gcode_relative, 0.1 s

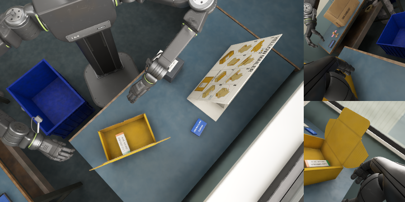R 529 -278 162, 15 29 -95, 81 51 29, 40, tips 12 13 105, 18 66 105, 3 66 106, -10 66 102, -23 67 92. L 418 95 121, 11 0 -99, -1 100 0, 81, tips 13 9 103, 18 -87 105, 4 -87 105, -11 -88 102, -23 -86 87. Base. Camera 704 26 1045, -24 11 -96, 41 91 1

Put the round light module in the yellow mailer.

T2 G91 G1 X-15.9 Y16.4 Z-4.4 A-0.1 B-0.2 C0.3 S80.6
